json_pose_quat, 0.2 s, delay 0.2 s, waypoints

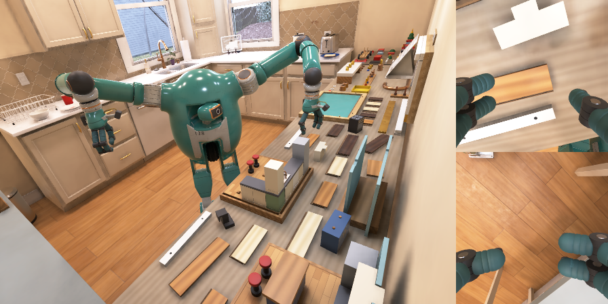R 403 -362 278, 0 1 -100, 100 2 0, 43, tips 0 -31 130, 12 29 131, -12 29 131. L 289 455 132, 0 0 -100, 40 -92 0, 67, tips 0 43 145, 12 -42 146, -12 -42 146. Base. Camera 1206 -22 639, -86 8 -51, 17 98 -13
{"right": {"position": [0.403, -0.362, 0.278], "rotation": [0.001, -0.700, -0.714, -0.004], "gripper": 0.043, "thumb": [0.000, -0.031, 0.130], "index": [0.012, 0.029, 0.131], "middle": [-0.012, 0.029, 0.131]}, "left": {"position": [0.289, 0.455, 0.132], "rotation": [0.001, 0.979, 0.205, -0.001], "gripper": 0.067, "thumb": [0.000, 0.043, 0.145], "index": [0.012, -0.042, 0.146], "middle": [-0.012, -0.042, 0.146]}, "base": [0.000, 0.000, 0.000]}

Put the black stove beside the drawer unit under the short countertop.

{"right": {"position": [0.403, -0.361, 0.278], "rotation": [0.000, -0.704, -0.710, -0.006], "thumb": [0.000, -0.030, 0.130]}, "left": {"position": [0.267, 0.565, 0.132], "rotation": [0.000, 0.903, 0.430, 0.000], "gripper": 0.068}, "base": [0.000, 0.000, -0.001]}
